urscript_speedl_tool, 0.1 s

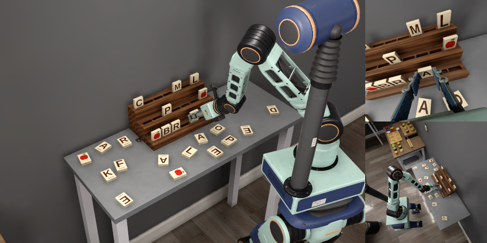R 63 1171 1523, -45 67 59, 80 0 61, 39. Base. Camera 1245, 0 62 78, 100 0 0

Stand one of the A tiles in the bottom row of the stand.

speedl(in_tool([-0.015, 0.000, 0.013, 0.00, 0.00, 0.00]), a=5)
rq_move(200)
set_base([0.000, 0.000, 0.00])
